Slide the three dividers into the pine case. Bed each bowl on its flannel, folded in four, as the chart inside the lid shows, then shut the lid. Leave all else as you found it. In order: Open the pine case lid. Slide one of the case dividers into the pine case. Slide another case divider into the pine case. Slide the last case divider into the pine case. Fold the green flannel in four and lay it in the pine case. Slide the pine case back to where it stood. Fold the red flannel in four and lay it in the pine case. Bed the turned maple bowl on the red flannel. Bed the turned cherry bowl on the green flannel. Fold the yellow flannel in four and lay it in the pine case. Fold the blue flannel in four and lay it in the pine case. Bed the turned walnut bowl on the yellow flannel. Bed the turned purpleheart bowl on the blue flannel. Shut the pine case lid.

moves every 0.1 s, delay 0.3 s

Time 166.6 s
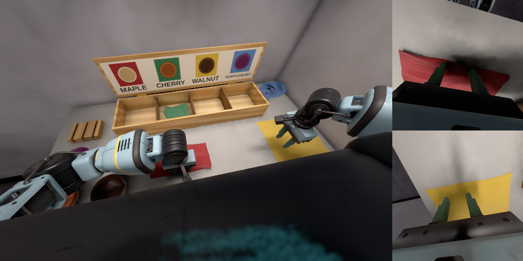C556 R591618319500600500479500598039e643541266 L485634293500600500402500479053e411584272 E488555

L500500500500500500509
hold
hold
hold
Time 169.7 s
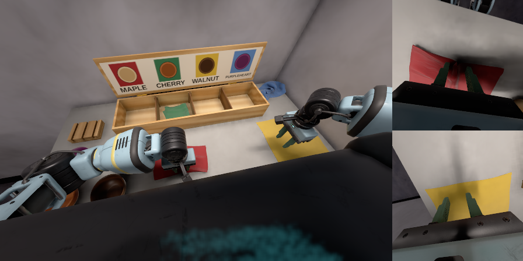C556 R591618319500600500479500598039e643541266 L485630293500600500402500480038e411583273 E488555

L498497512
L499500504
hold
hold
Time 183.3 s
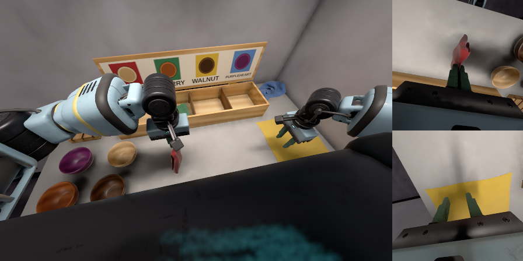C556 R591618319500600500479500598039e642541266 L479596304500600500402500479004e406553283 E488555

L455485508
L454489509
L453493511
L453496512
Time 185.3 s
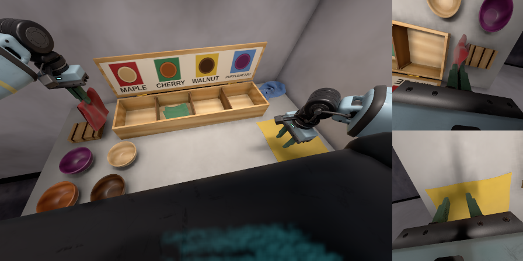C556 R591618319500600500479500598039e643541266 L392586344501600499402500480004e383541269 E488555

hold
hold
hold
hold
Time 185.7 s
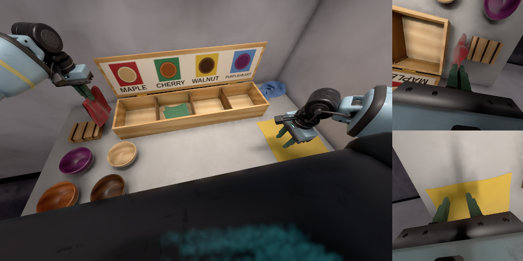C556 R591618319500600500479500598039e642541266 L390589350500600499402500480004e389542274 E488555

hold
hold
hold
hold
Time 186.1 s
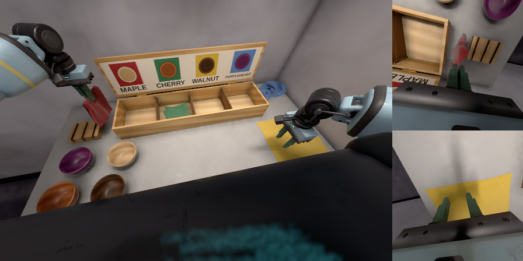C556 R591618319500600500479500598039e643541266 L391590350500600500402500480004e389542274 E488555

hold
hold
hold
hold
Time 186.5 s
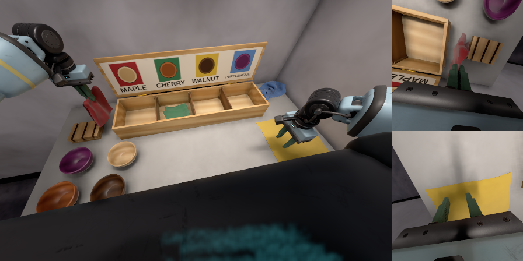C556 R591618319500600500479500598039e643541266 L391590350500600500402500480004e389542274 E488555

L501508502
L503517504e504504503
L506521504
L508517503
L511517502
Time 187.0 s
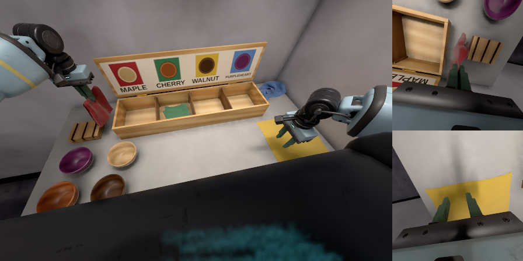C556 R591618319500600500479500598039e643541266 L391591351500600500402500479004e389543274 E488555

L513516503
L516515503500500501500
L519513504500500502500
L522512504500500503500
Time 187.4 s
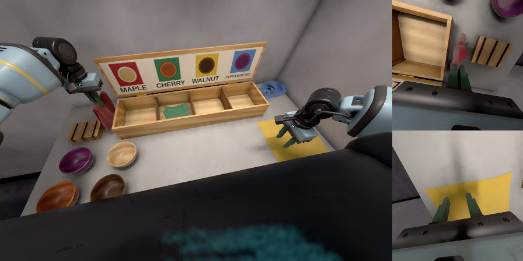C556 R591618319500600500479500598039e643541266 L394599352500600499402500479004e391546276 E488555

L522511504500500504500
L523511504499500504500
L524513504499500504500
L525515505499500504500
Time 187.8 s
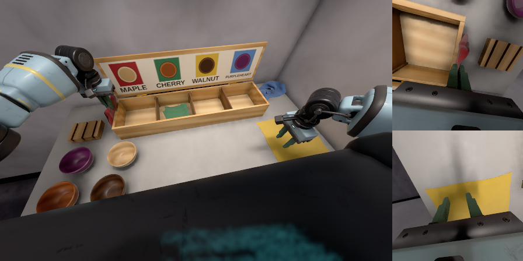C556 R591618319500600500479500598039e643541266 L402605354497600499402497479004e395549278 E488555

L525517505499500504500
L525519505499500505500
L524519505500500505500
L523518504499500505500e526504509
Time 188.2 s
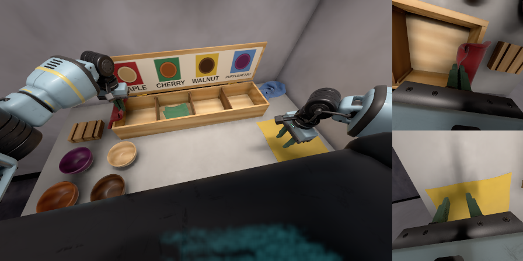C556 R591618319500600500479500598039e643541266 L412611356491600498403490480004e403552282 E488555

L522518504499500505500
L522516505500500505500
L521515504499500504500
L518512503499500503500
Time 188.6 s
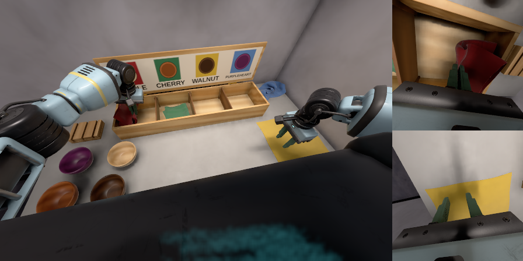C556 R591618319500600500479500598039e643541266 L423619358483599496404483480004e414555286 E488555

L516510503500500503500
L512508502
L509506502
L505503501
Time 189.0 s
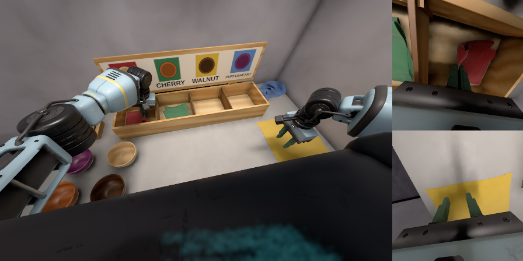C556 R591618319500600500479500598039e643541266 L432626360477597495405477480004e428557289 E488555

L502501500
hold
hold
L501500501500500500514
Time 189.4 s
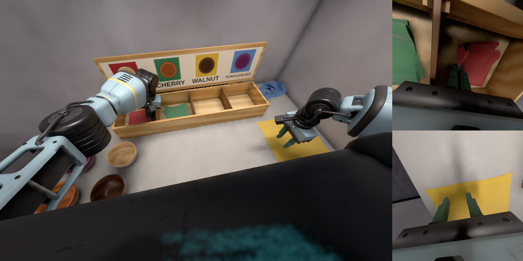C556 R591618319500600500479500598039e643541266 L436628361476597495405475480004e434559290 E488555

L502499501500500500515
L503497501
L502493500
L502486500500500497500
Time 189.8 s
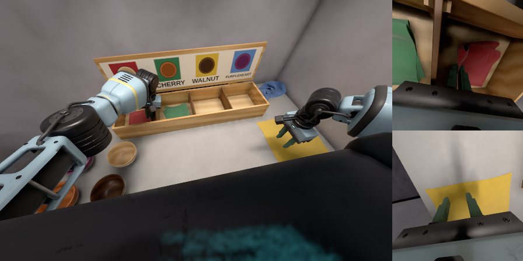C556 R591618319500600500479500598039e643541266 L437628361476597495405475480012e435559290 E488555

L502479500501500494500
L500473499502500492500
L496467497502500491503
L490463493502500490500e458484492
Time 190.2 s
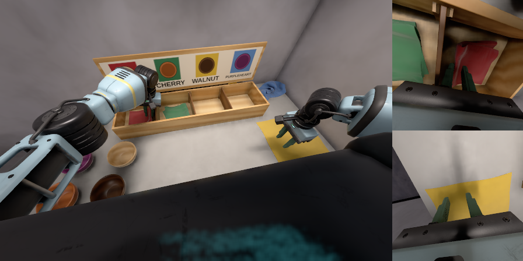C556 R591618319500600500479500598039e643541266 L438624361479598495405478480019e433557290 E488555

L487463488501500490504e456484489
L485465485501500491500
L487473484500500494500
L492483491500500497500
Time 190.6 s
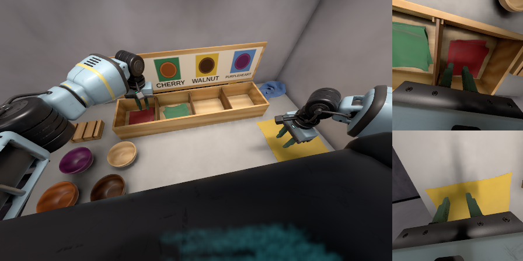C556 R591618319500600500479500598039e642541266 L435609359492600499402492479026e417552288 E488555

L497495497
hold
hold
hold
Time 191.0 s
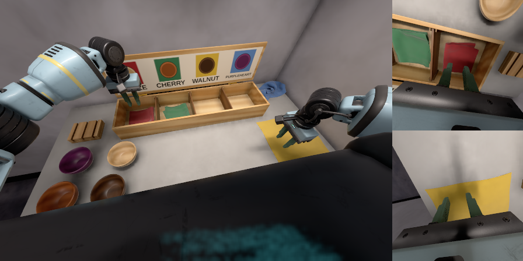C556 R591618319500600500479500598039e643541266 L431599354500600500402500479026e403547283 E489555

hold
L498500491500497499500
L495499480500493498503
L491498469500489497500
L489498462500487496503
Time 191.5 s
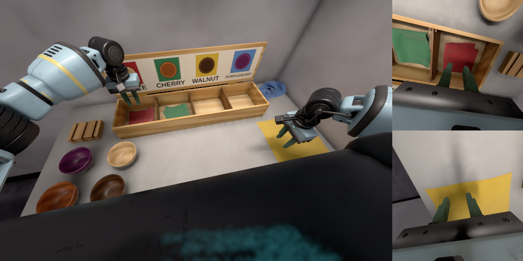C556 R591618319500600500479500598039e643541266 L431599354500600500402500479026e403547283 E488555

L488500458500486495500
L488502458500485495500e464504466
L488504460499485495500
L487506460498485495503
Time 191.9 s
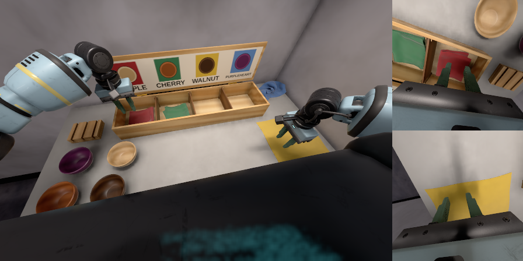C556 R591618319500600500479500598039e643541265 L428598341504600501406504465031e390550274 E488555

L487508461498485495500
L487508462498485495500
L487511462499486495500
L488514463498486495500
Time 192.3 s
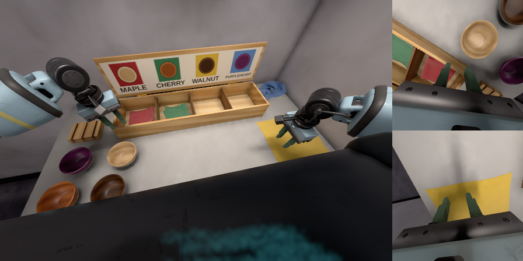C556 R591618319500600500479500598039e643541266 L422600323511599502417510445034e375552258 E488555

L488518464498486495500
L489521466498487495500
L491519473498489496500
L493514481498492497500
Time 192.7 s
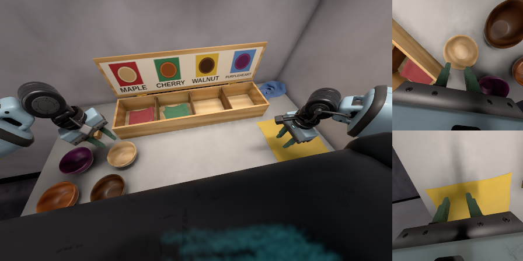C556 R591618319500600500479500598039e643541266 L417605307517598504432515428034e366554241 E488555

L497508490499496498500
hold
hold
hold
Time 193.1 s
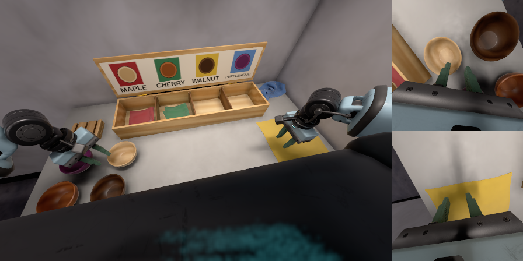C556 R591618319500600500479500598039e643541266 L413613295523597505446517417034e361554227 E488555

hold
L500502500502500502500
L501505501505499503500
L502508501508499505500e499498496
L503511501509499506496
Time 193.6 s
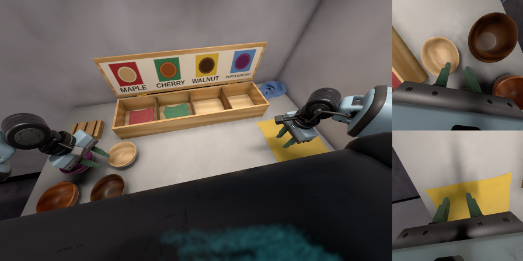C556 R591618319500600500479500598039e643541266 L413613294523597505447517417034e361554226 E488555

L504516503508499505500
L504521503505499503496
L504521504
L503518504
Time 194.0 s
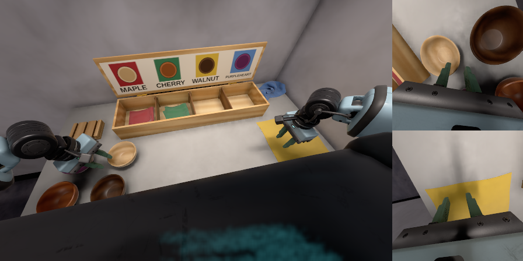C556 R591618319500600500479500598039e643541266 L414617294516598515447521418030e361554224 E488555

L502510502
L500503500
hold
L500500500500500500486
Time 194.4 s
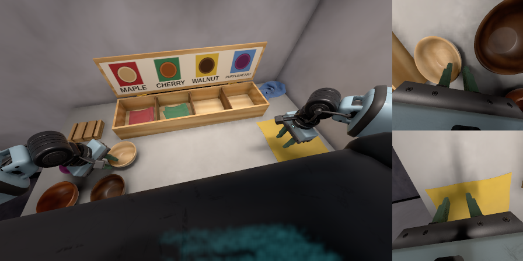C556 R591618319500600500479500598039e643541266 L415626296513597519447524419026e362558226 E488555

hold
hold
hold
L500500500500500500488
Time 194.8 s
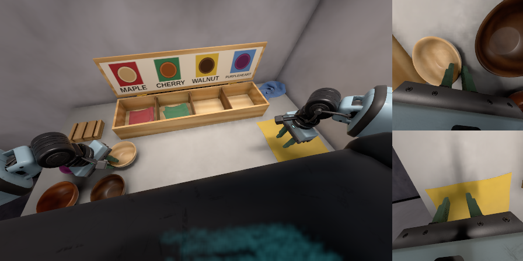C556 R591618319500600500479500598039e643541266 L415626296513597519447524419013e362558226 E488555

hold
hold
hold
hold
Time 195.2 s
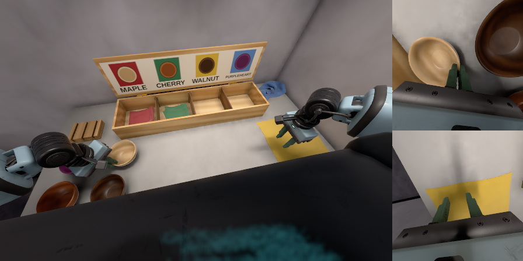C556 R591618319500600500479500598039e643541266 L415626296513597519447523418006e362558226 E488555

hold
L500489500
L500477501
L500465503
L500457507
L501456514
L502461521e503489520
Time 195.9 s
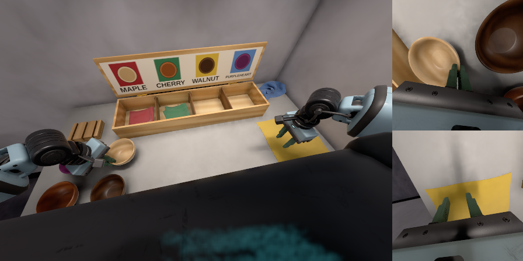C556 R591618319500600500479500598039e643541266 L415622296513597519447524418005e362557226 E488555

L503470531
L504479539
L504487545501500501500
L504493548
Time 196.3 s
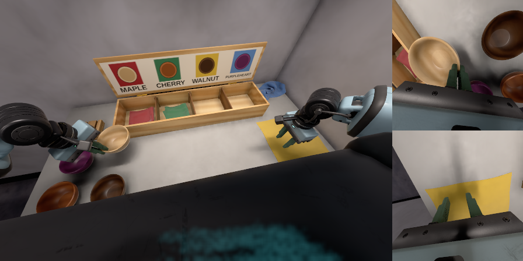C556 R591618319500600500479500598039e643541266 L416603302513597519447524418005e362552231 E488555

L505497549
L505500548
L505502548e525499535
L505504547e526498533
